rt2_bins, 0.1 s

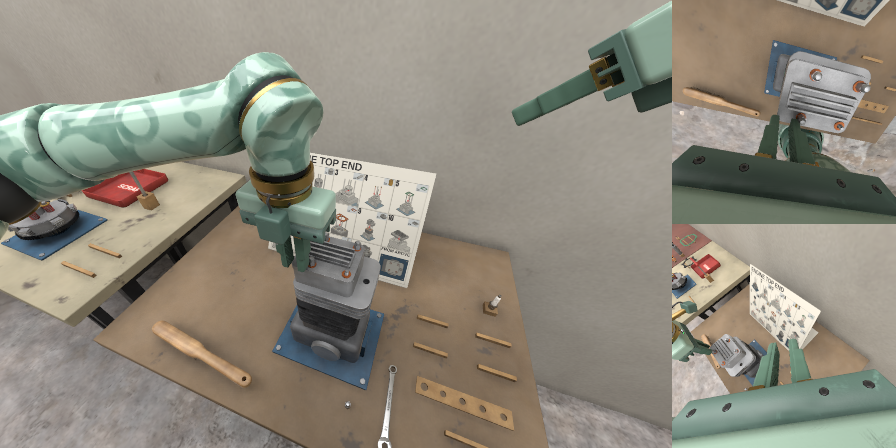R 491 -231 473, 60 40 -70, 57 -82 2, 15. L 422 62 283, -1 1 -100, -34 -94 0, 15. Base. Head 0 41. Camera 178 1 568, 75 0 -66, 0 -100 0

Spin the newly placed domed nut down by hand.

0 128 128 128 128 128 128 220 126 131 128 128 128 128 220 128 128 128 128 128
